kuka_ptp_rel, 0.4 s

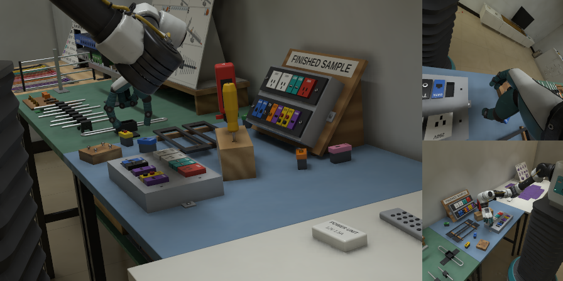R joints 7 41 100 77 -91 -67, 389 -331 113, -1 1 -100, 20 98 1, 55, tips 14 12 125, 23 82 125, 6 82 125, -10 40 66, -21 39 59. Torso joints 443. Base. Camera -1195 -470 455, 97 -2 -25, -5 -99 -10

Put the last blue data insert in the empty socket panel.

PTP_REL {A1 15.34, A2 -11.15, A3 -21.44, A4 -16.61, A5 6.84, A6 5.76}
GRIP(55.6)
